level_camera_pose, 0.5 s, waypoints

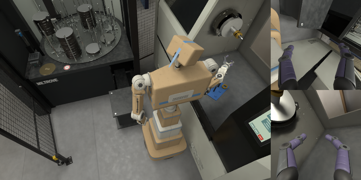R 868 1280 1242, 58 11 81, 64 56 -53, 55, tips 0 -36 146, 0 35 147. L -49 1658 893, -7 60 80, -53 -70 48, 126, tips 0 75 146, 0 -74 147. Base. Camera 2433, -5 82 57, 100 6 0
R717820561558511581564556447055t500500500i500500500 L488914473493560580447430548126t500500500i500500500 B500500500

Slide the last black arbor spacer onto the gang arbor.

R710846553572553545528536411055
